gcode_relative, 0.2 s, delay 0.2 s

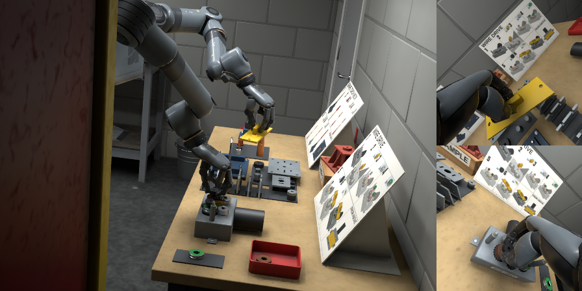R 483 -124 939, 0 -1 -100, 100 9 0, 17, tips 17 30 123, 25 63 125, 6 62 124, -13 42 57. L 506 192 1045, 0 -1 -100, -100 5 -1, 7, tips 17 -34 123, 24 -57 125, 6 -57 125, -14 -43 56. Base. Camera 928 -1528 1534, -29 91 -30, 94 33 10

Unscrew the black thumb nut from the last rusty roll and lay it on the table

T1 G91 G1 X0.9 Y0.7 Z2.2 A0.0 B-0.3 C19.0 S1.6
T2 G91 G1 X0.0 Y0.0 Z0.0 A0.0 B0.0 C0.0 S0.0
